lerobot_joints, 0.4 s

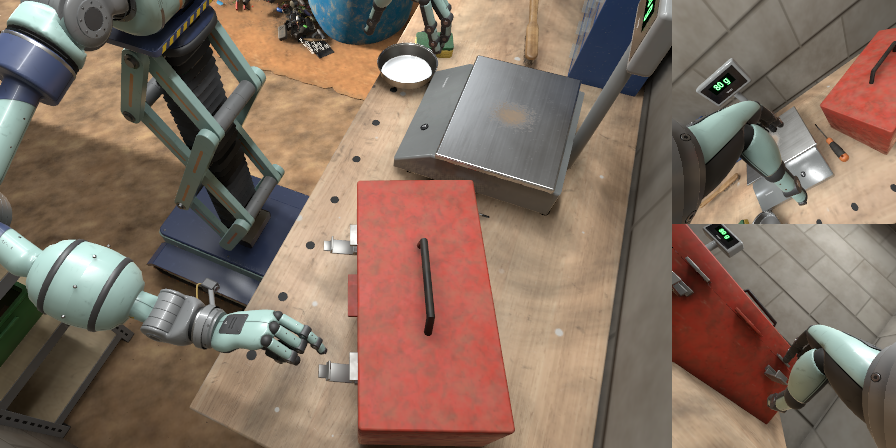R joints 4 76 -28 91 71 24 -9, 593 -512 108, 81 0 -59, 57 26 78, 38, tips 15 10 124, 15 81 125, 6 43 74, -10 40 66. L joints 102 14 -79 96 -114 96 -102, 558 -31 325, 0 0 -100, -100 0 0, 96, tips 15 12 123, 21 -106 124, 4 -106 125, -13 -107 122. Torso joints 461. Camera 737 -658 803, -24 46 -85, 91 41 -4
{"right_j1.pos": 4.5, "right_j2.pos": 76.4, "right_j3.pos": -28.1, "right_j4.pos": 90.5, "right_j5.pos": 71.4, "right_j6.pos": 23.6, "right_j7.pos": -8.8, "right_grip.pos": 39, "right_thumb_x.pos": 15.3, "right_thumb_y.pos": 9.7, "right_thumb_z.pos": 124.3, "right_index_x.pos": 15.5, "right_index_y.pos": 80.9, "right_index_z.pos": 124.8, "right_middle_x.pos": 6.2, "right_middle_y.pos": 43.4, "right_middle_z.pos": 74.3, "right_ring_x.pos": -10.1, "right_ring_y.pos": 40.0, "right_ring_z.pos": 66.0, "left_j1.pos": 102.4, "left_j2.pos": 14.4, "left_j3.pos": -78.9, "left_j4.pos": 95.7, "left_j5.pos": -114.2, "left_j6.pos": 96.4, "left_j7.pos": -102.5, "left_grip.pos": 100, "left_thumb_x.pos": 15.0, "left_thumb_y.pos": 12.0, "left_thumb_z.pos": 123.1, "left_index_x.pos": 21.1, "left_index_y.pos": -105.6, "left_index_z.pos": 124.2, "left_middle_x.pos": 4.0, "left_middle_y.pos": -106.2, "left_middle_z.pos": 125.3, "left_ring_x.pos": -12.6, "left_ring_y.pos": -106.9, "left_ring_z.pos": 121.5, "t1.pos": 461.2}

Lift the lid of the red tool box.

{"right_j1.pos": 3.0, "right_j2.pos": 74.0, "right_j3.pos": -24.0, "right_j4.pos": 100.4, "right_j5.pos": 75.6, "right_j6.pos": 23.6, "right_j7.pos": -12.1, "right_grip.pos": 41, "right_thumb_x.pos": 15.3, "right_thumb_y.pos": 9.6, "right_thumb_z.pos": 124.3, "right_index_x.pos": 15.5, "right_index_y.pos": 83.2, "right_index_z.pos": 124.9, "right_middle_x.pos": 6.5, "right_middle_y.pos": 43.4, "right_middle_z.pos": 74.5, "right_ring_x.pos": -10.1, "right_ring_y.pos": 40.0, "right_ring_z.pos": 65.3, "left_j1.pos": 102.4, "left_j2.pos": 14.4, "left_j3.pos": -79.0, "left_j4.pos": 95.6, "left_j5.pos": -114.3, "left_j6.pos": 96.4, "left_j7.pos": -102.5, "left_grip.pos": 100, "left_thumb_x.pos": 15.0, "left_thumb_y.pos": 12.0, "left_thumb_z.pos": 123.1, "left_index_x.pos": 21.1, "left_index_y.pos": -105.6, "left_index_z.pos": 124.2, "left_middle_x.pos": 4.0, "left_middle_y.pos": -106.2, "left_middle_z.pos": 125.3, "left_ring_x.pos": -12.6, "left_ring_y.pos": -106.9, "left_ring_z.pos": 121.5, "t1.pos": 461.3}
